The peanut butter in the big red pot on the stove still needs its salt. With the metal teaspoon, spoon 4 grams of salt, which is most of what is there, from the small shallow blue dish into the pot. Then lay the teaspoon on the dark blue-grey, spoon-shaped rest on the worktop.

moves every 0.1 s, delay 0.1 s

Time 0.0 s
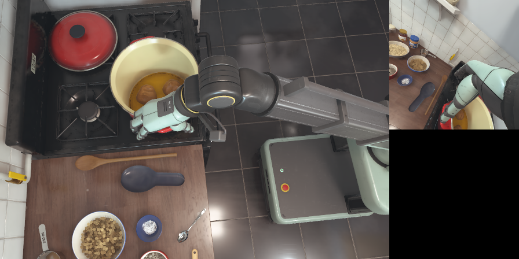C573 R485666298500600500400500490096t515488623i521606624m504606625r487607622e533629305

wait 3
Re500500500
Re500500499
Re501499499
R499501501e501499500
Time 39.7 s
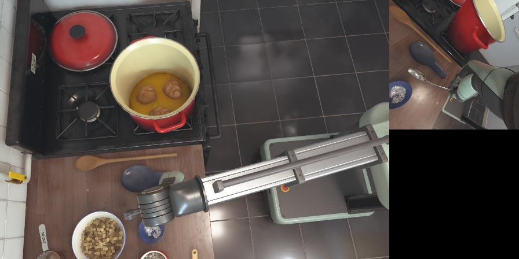C573 R488727264530594484485522597000t514540624i523550625m506552625r489543556e503677250

R484535485536470495500t503518493i498490496
R489528490528477496500
R493523493521483497500
R496520496513489498500
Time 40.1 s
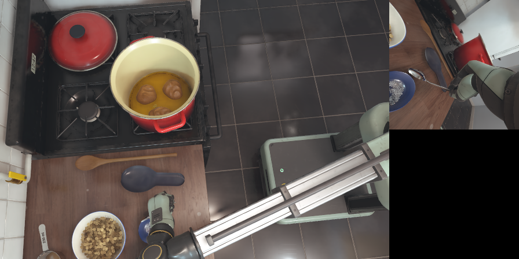C573 R483738260534589531454487588000t514540624i523550625m506552625r489543556e504695231

R498517498507494498500
R499514500
R499510501
hold
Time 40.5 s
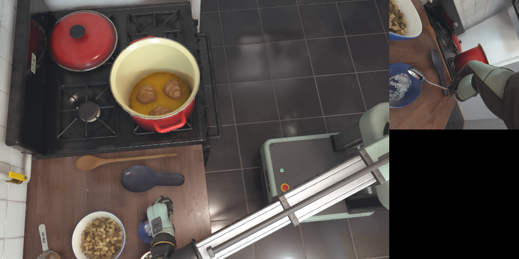C573 R482743259533585541448480583000t514540624i523550625m506552625r489543556e505702228

R500503501
hold
hold
hold
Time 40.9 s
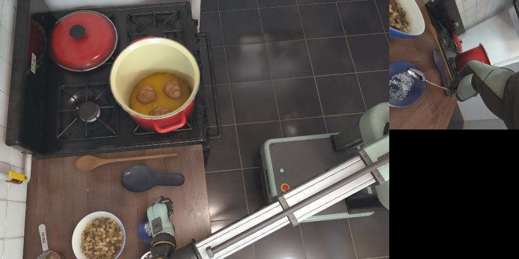C573 R482744259533585541448480583000t514540624i523550625m506553625r489543556e505703228

hold
hold
R500499501
hold
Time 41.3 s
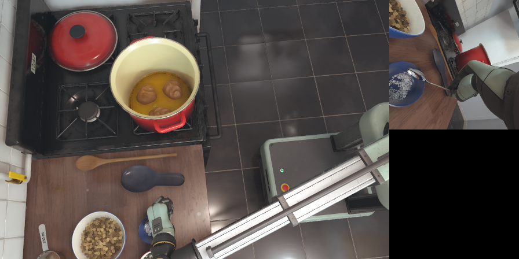C573 R482744259533585541448480583000t514540624i523550625m506553625r489543556e505703228

hold
R500501502500500499500
R500503502500500498500
R500504502
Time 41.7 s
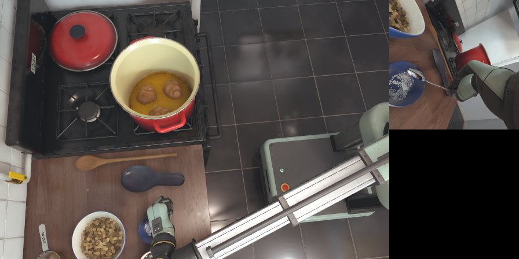C573 R482744259533585541448481583000t514540624i523550625m506553625r489543556e505703229

R500504501499500498500
R500503501499501498500
R501503501498501498500
R501502501498501499500
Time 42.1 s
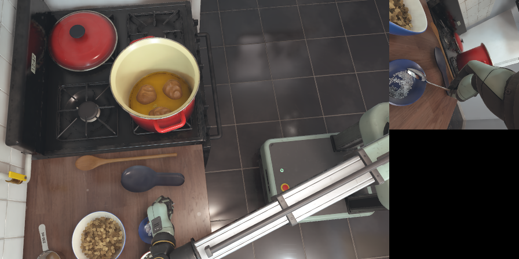C573 R482746259535585540447482583000t514540624i523550625m506553625r489543556e504704229

R502502500497501499500
R503501500
R503501499497500499500
R503501499
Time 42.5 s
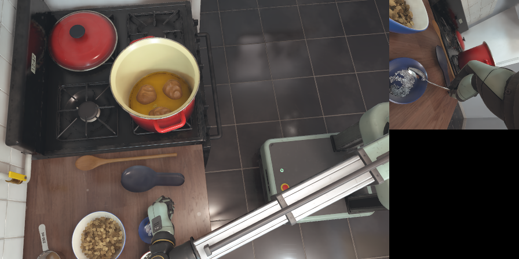C573 R483747259537585538448485584000t514540624i523550625m506553625r489543556e504704230

R503501499497499499500
R503500499
R504500499498499499500
R504500498498499500500m499491495
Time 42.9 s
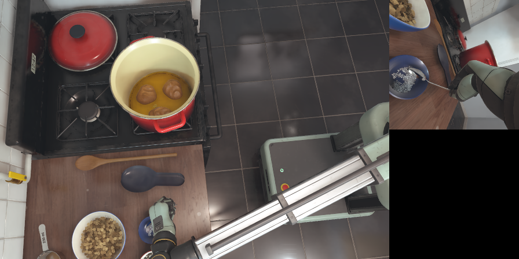C573 R484747259537586536447488584000t514540624i523550625m506553625r489543556e505703230

R504500498498499500500
hold
hold
hold
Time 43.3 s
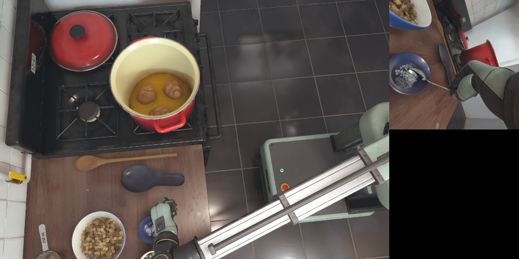C573 R485747258537586534446489584000t514540624i523550625m506552625r489543556e507703230

hold
hold
hold
hold
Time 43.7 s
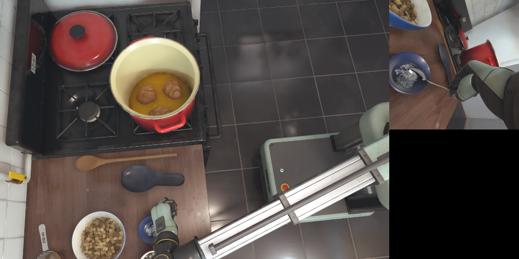C573 R485747258537586534446490584000t514540624i523550625m506552625r489543556e507703230

hold
hold
hold
hold
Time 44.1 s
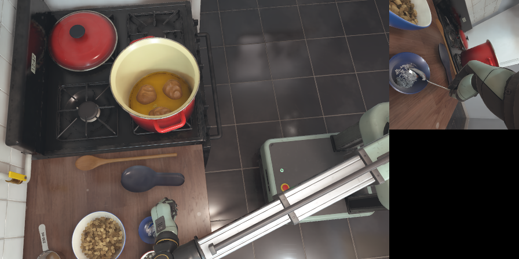C573 R485747258537586534446490584000t514540624i523550625m506552625r489543556e507703230

hold
hold
hold
hold
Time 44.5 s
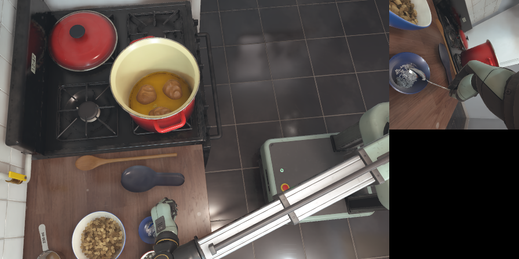C573 R485747258537586534446490584000t514540624i523550625m506552625r489543556e507703230

hold
hold
hold
hold
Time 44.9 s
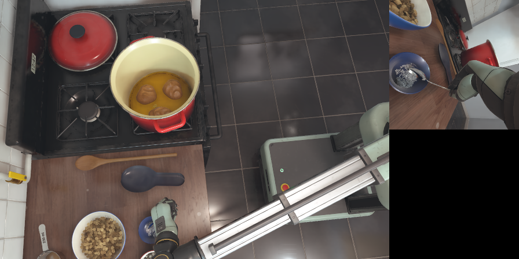C573 R485747258537586534446490584000t514540624i523550625m506552625r489543556e507703230

hold
hold
hold
hold
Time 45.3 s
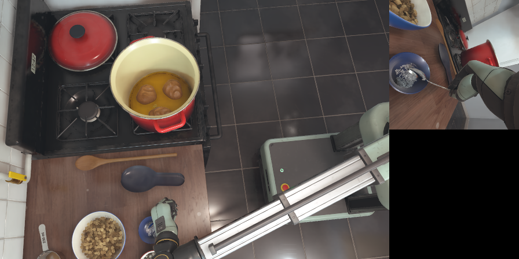C573 R485747258537586534446490584000t514540624i523550625m506552625r489543556e507703230

hold
hold
hold
hold
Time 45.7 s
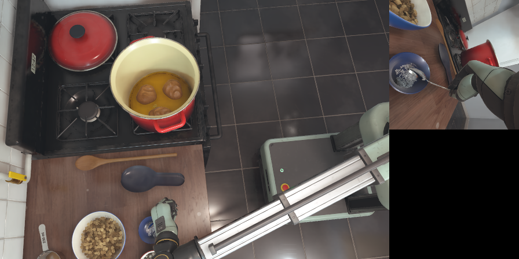C573 R485747258537586534446490584000t514540624i523550625m506552625r489543556e507703230

hold
hold
Ri498491496m499490494
hold
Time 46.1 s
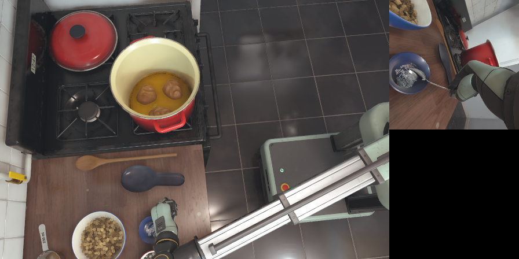C573 R485747258537586534446490584000t514540624i523550625m506552625r489543556e507703230

hold
hold
hold
hold
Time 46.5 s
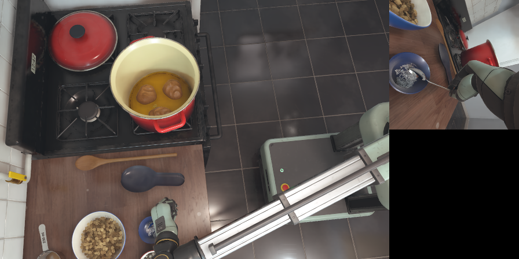C573 R485747258537586534446490584000t514540624i523550625m506552625r489543556e507703230

hold
hold
hold
hold
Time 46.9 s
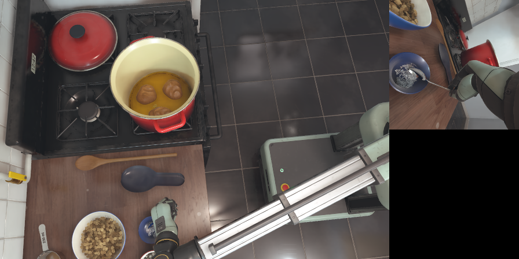C573 R485747258537586534446490584000t514540624i523550625m506552625r489543556e507703230

hold
hold
hold
hold
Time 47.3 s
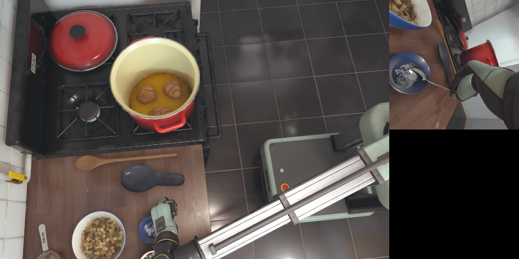C573 R485747258537586534446490584000t514540624i523550625m506552625r489543556e507703230

hold
hold
hold
hold
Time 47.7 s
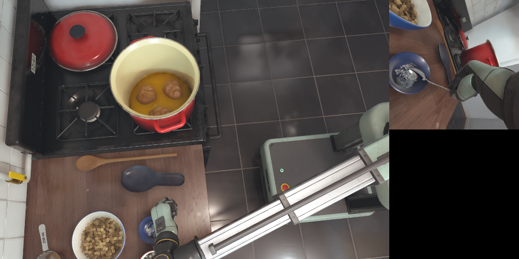C573 R485747258537586534446490584000t514540624i523550625m506552625r489543556e507703230

hold
hold
hold
hold
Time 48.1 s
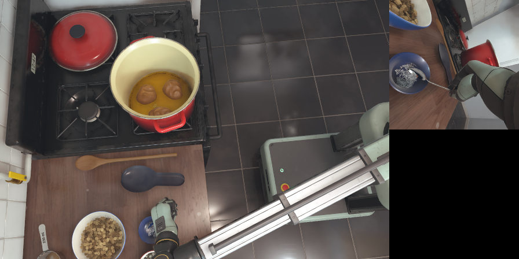C573 R485747258537586534446490584000t514540624i523550625m506552625r489543556e507703230

R501499500500498500500
R502500500500496499500
R503500499499495499500
R503500499499495499500
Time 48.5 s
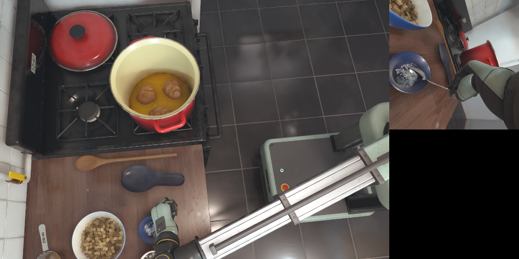C573 R486747258536586535444490582000t515540624i523550625m506552625r489543556e508703230

R502499498498496499500
R502499498
R501500497498499498500
R501500497497500498500
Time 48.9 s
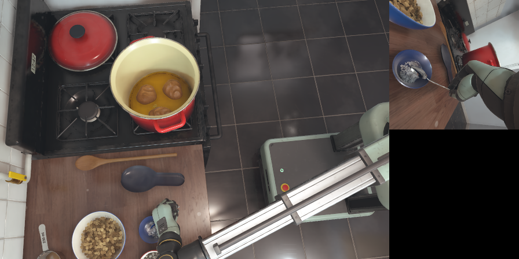C573 R486748257536586535441492580000t515540624i524551625m505552625r489543556e510702230

R501501496494502498500
R501502497491504498500
R502503497486507498500
R502505498482509497500
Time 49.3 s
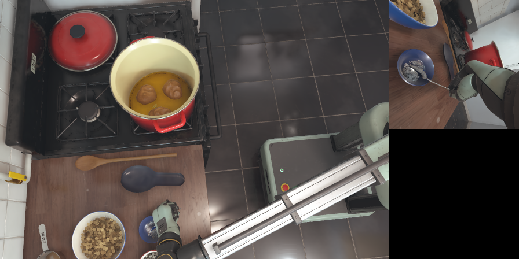C573 R487748255539588529443498582000t515540624i524551625m505552625r489543556e508700232

R502505499479510497500
R502505499478511496500
R502505500478511495500
R502505500479511494500
